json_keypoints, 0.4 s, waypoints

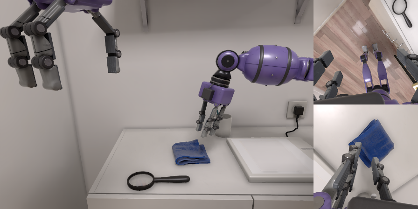R 495 -463 122, 24 14 -96, 93 -32 19, 31. L 549 -5 375, 0 0 -100, 0 -100 0, 128. Camera 286 210 423, 50 -82 -28, -86 -51 -5
{"right": {"points": [466.6, -479.2, 237.2, 471.6, -454.4, 117.1, 519.2, -470.7, 126.7]}, "left": {"points": [548.5, -5.3, 495.1, 548.7, -79.4, 375.1, 548.4, 68.6, 375.1]}}

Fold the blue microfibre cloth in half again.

{"right": {"points": [479.2, -466.0, 234.1, 485.7, -432.8, 116.2, 511.3, -477.1, 116.2]}, "left": {"points": [548.5, -5.3, 495.1, 548.6, -79.5, 375.2, 548.4, 68.5, 375.0]}}
